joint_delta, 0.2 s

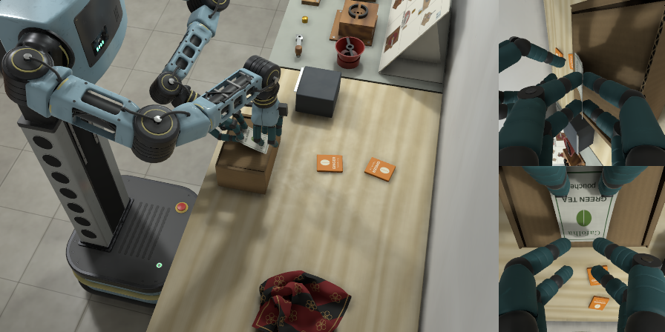R joints 73 11 -89 74 70 -81 -26, 508 -1 132, 8 -1 -100, -1 100 -1, 22, tips 18 -19 131, 19 19 131, -19 19 131, -19 -19 131. L joints 47 19 -99 111 -13 -95 98, 428 0 127, 84 1 -55, -55 0 -84, 0, tips 18 7 130, 19 -6 130, -19 -6 131, -19 7 130. Torso joints 772. Base. Camera 745 -933 1311, -18 57 -80, 97 26 -4

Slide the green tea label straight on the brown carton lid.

R480495490492484521504501t500500500i500500501m500500500r500500500 L493499492496492501507500t500496498i500507497m500509495r500492496 B500500500
